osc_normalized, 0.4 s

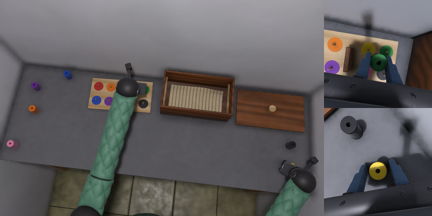R 486 -675 20, 35 -22 -91, -53 -85 0, 48. L 843 1 99, 42 -6 -91, -16 -99 0, 30. Camera 363 -103 1288, 30 -1 -95, -2 -100 1

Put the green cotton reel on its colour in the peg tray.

[-0.001, 0.000, 0.002, 0.000, 0.000, 0.000, 0.13, 0.100, -0.194, -0.159, -0.004, 0.001, -0.062, 0.51]
